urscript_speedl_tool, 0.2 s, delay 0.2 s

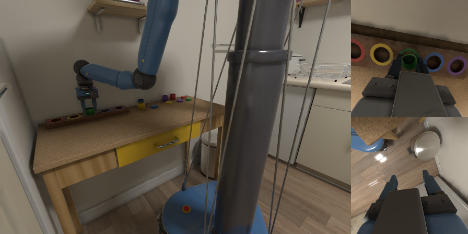R 405 258 1105, -3 99 9, -30 -10 95, 70. L -467 265 842, -17 96 24, 82 0 58, 41. Base. Camera 1078, -1 36 93, 100 2 0

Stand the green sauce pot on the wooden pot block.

speedl(in_tool([0.000, 0.000, 0.000, 0.00, 0.00, 0.00]), a=5) # right
rq_move(65) # right
speedl(in_tool([0.000, 0.001, 0.012, 0.00, 0.00, 0.00]), a=5) # left
rq_move(150) # left
set_base([0.000, 0.000, 0.00])
